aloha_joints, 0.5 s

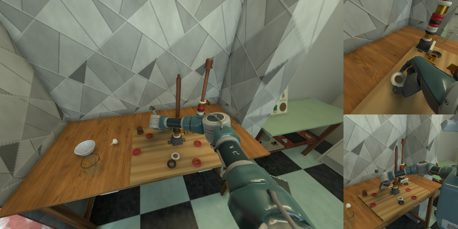R joints 80 32 -101 67 -139 77 -34, 728 -261 49, 48 4 -88, 8 -100 0, 29, tips 16 15 124, 15 75 125, 7 45 62, -10 41 57, -22 42 51. Torso joints 673. Base. Head -25 35. Camera 135 -41 611, 74 -34 -58, -42 -91 0
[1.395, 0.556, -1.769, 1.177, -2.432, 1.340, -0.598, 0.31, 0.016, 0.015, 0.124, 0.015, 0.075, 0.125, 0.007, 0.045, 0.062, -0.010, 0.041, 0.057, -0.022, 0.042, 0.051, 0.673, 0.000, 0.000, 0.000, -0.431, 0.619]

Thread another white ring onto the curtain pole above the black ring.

[1.564, 0.556, -1.710, 1.201, -2.334, 1.450, -0.757, 0.15, 0.016, 0.025, 0.123, 0.016, 0.066, 0.124, 0.007, 0.045, 0.062, -0.010, 0.042, 0.057, -0.021, 0.042, 0.051, 0.673, 0.000, 0.000, 0.000, -0.431, 0.619]
